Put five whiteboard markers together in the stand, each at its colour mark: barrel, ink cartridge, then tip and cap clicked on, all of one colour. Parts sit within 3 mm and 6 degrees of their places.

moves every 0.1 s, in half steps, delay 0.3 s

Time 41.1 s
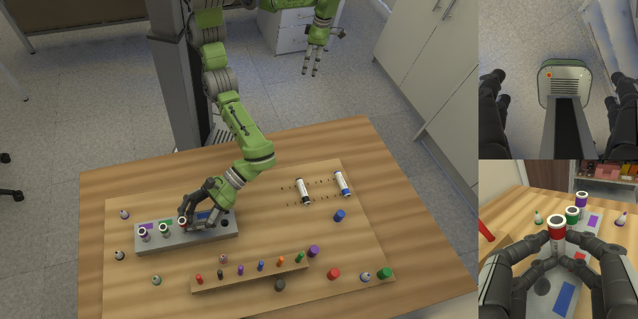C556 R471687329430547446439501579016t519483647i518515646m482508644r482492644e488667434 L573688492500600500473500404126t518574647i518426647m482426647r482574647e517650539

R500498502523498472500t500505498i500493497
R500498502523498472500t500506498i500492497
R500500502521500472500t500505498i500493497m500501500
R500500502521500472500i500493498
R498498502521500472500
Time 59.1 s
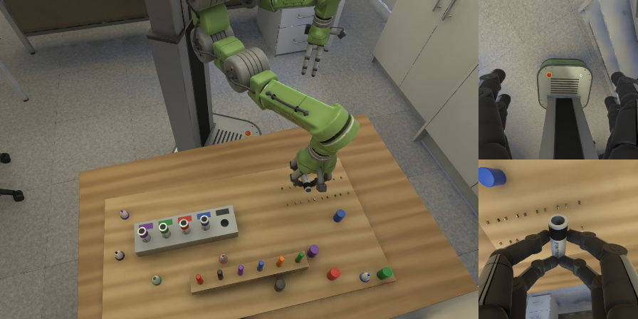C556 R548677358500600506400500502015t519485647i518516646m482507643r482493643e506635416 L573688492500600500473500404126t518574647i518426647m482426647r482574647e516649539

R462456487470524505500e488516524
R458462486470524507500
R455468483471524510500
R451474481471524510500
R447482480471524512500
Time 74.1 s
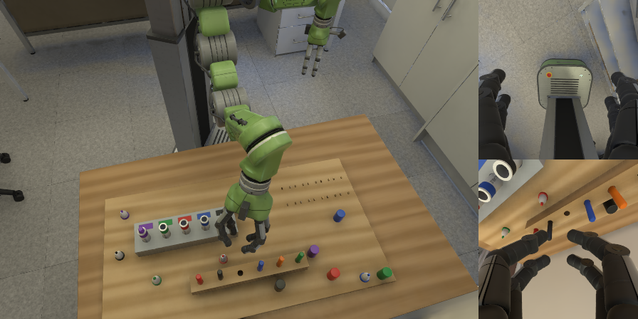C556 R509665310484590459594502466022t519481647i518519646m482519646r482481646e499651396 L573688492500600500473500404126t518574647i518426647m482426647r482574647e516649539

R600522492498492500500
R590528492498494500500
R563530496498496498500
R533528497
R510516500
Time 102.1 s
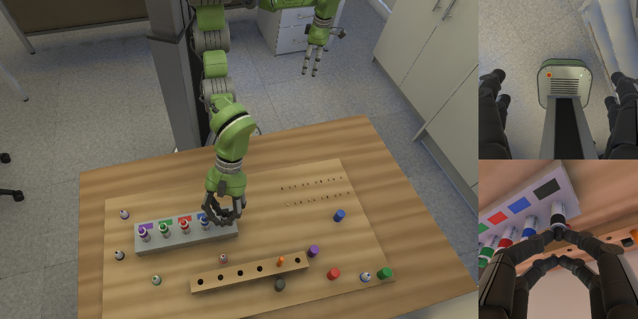C556 R492677328490590458597499474010t518488647i518514647m482507644r482493645e488661418 L573688492500600500473500404126t518574647i518426647m482426647r482574647e517650539

R484448498500502500500t500494500i500505500m500509501r500490501
R466438494502506498500m500509502r500491502
R440444486506510499500r500494502
R417458479507514497500t500497500i500502500m500505501r500495501
R401478477507514497500t500497500i500503500m500505500r500496500
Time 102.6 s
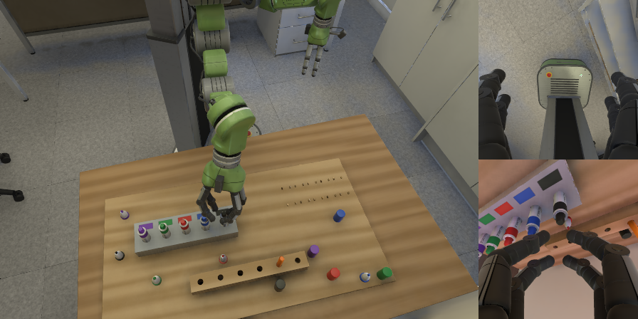C556 R489667327489591459596499472022t518481646i518519646m482516645r482484646e487656414 L573688492500600500473500404126t518574647i518426647m482426647r482574647e517650539

R397494476507514497500m500504500
R397506476507516497500r500498500
R399514477507516497500
R399520477506514499500
R401528477507514497500
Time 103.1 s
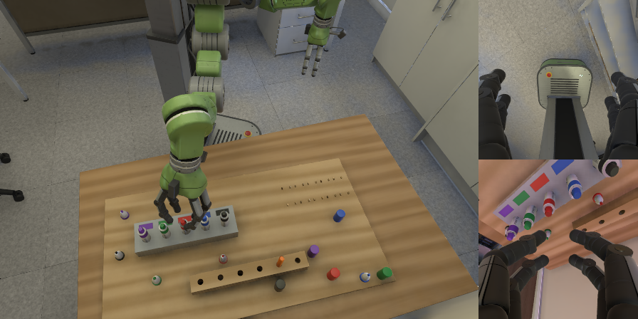C556 R465663321487593467592499460028t518478646i518522646m482522646r482478646e478649404 L572688492500600500473500404126t518574647i518426647m482426647r482574647e517650539

R403536478507516497500
R404542478505516497500
R410550479505516497500
R418558481505514497500
R432566484504512499500
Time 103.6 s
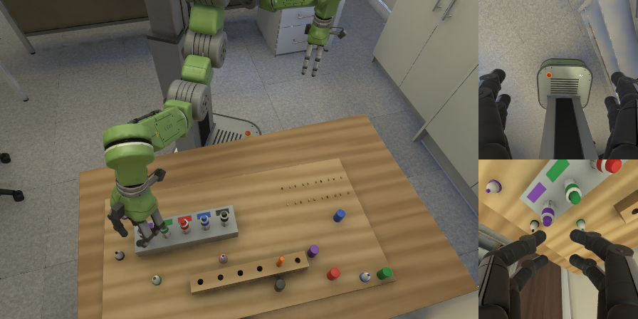C556 R439671315486596476586500448028t518478646i518523646m482523646r482478646e467646396 L572688492500600500473500404126t518574647i518426647m482426647r482574647e517650539

R447566488502510498500
R468556495500508498500
R486540499
R498522502
hold
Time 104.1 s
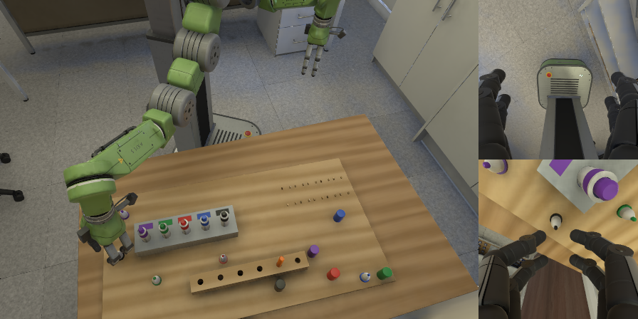C556 R423687311486597482580500440028t518478646i518523646m482523646r482478646e459646392 L572688492500600500473500404126t518574647i518426647m482426647r482574647e517650539

hold
hold
hold
hold
hold
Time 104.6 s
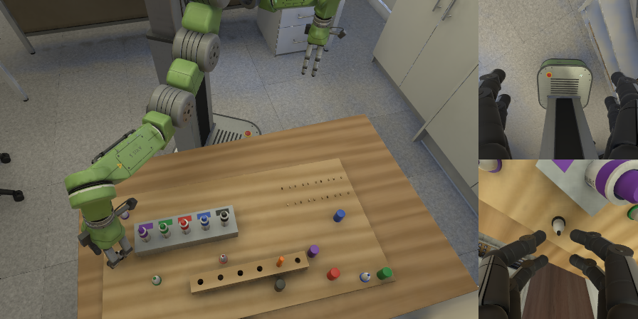C556 R423690311486597481580500439028t518478646i518523646m482523646r482478646e459647393 L572688492500600500473500404126t518574647i518426647m482426647r482574647e517650539

R502498500
hold
hold
hold
R497510497
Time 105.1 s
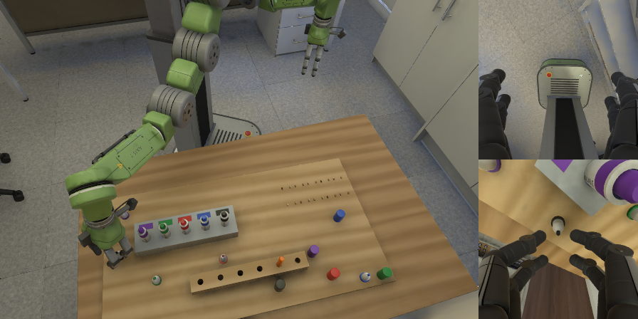C556 R423690310486597481580500439028t518478646i518523646m482523646r482478646e459647393 L572688492500600500473500404126t518574647i518426647m482426647r482574647e517650539

R493522494
R493532494
R495534495500500502500
R497532497
R500522500t500502500i500497500m500498500r500502500
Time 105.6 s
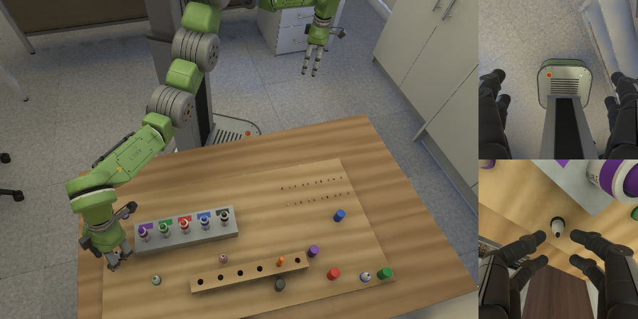C556 R422694309486597481580500439028t518478646i518523646m482523646r482478646e459647392 L572688492500600500473500404126t518574647i518426647m482426647r482574647e517650539

R500510502t500505500i500492500m500493500r500505500
R500500502i500493500m500490500
Rt500505500m500496500r500505500
Rt500505500i500496500m500496500r500505500
Rr500505500
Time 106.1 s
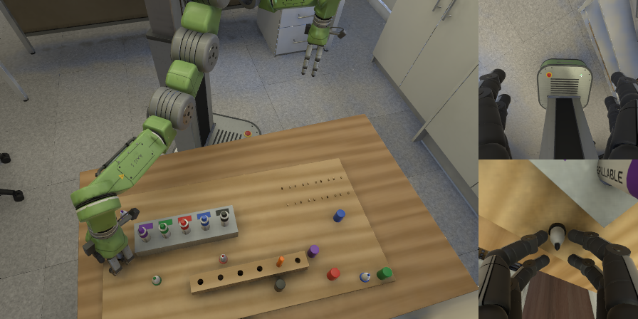C556 R422699309485597481580501439019t518482646i518517647m482517646r482482646e459648392 L572688492500600500473500404126t518574647i518426647m482426647r482574647e517650539

R502494502t500503498i500493497m500494498r500505498
R502480502t500508496i500486494m500488495r500511495
R502460502t500512494i500480491m500484492r500515492
R505432503500496500500i500482492m500488494r500512494
R515410506500490500500t500513495i500482492m500490496
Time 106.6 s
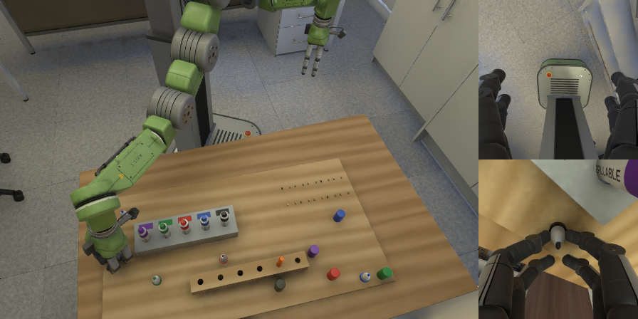C556 R422698309485597481580500439013t518485646i518514646m482509644r482490644e459648392 L572688492500600500473500404126t518574647i518426647m482426647r482574647e517650539

R529396509500488500500
R544398514500486498500
R561406518500486498500
R577418524502486500500
R590432527502486500500
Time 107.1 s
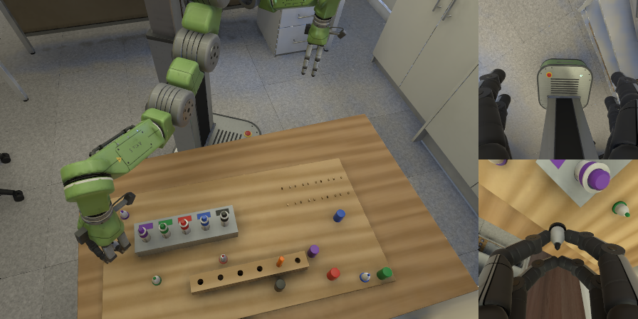C556 R427676310487597479584500446012t518486646i518514646m482505643r482493643e460642391 L572688492500600500473500404126t518574647i518426647m482426647r482574647e517650539

R598446529502486498500
R604464530502486498500
R608478531502484498500
R612490532502484498500
R611500534500486500500
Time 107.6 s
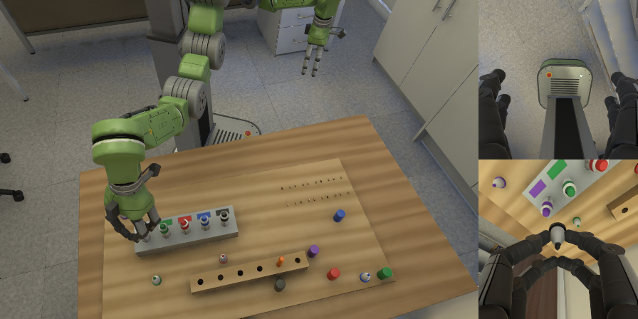C556 R450660316489597478590500457012t518486646i518514646m482505643r482493643e471639395 L573688492500600500473500404126t518574647i518426647m482426647r482574647e517649539

R609512533500486500500
R605522532502486498500
R596534528502486498500
R584542525500488498500
R557542519
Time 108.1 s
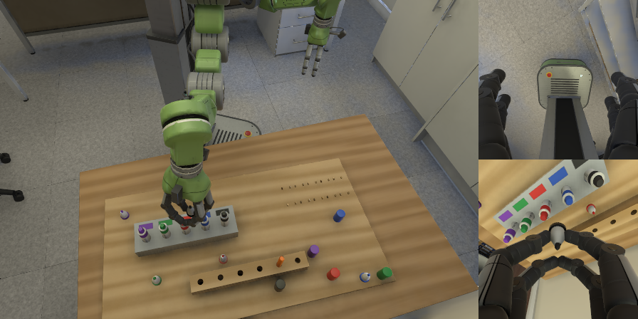C556 R479661324492597477595501469012t518486646i518514646m482505643r482493643e483643403 L573688492500600500473500404126t518574647i518426647m482426647r482574647e517649539

R530534511
R511520507
hold
hold
hold
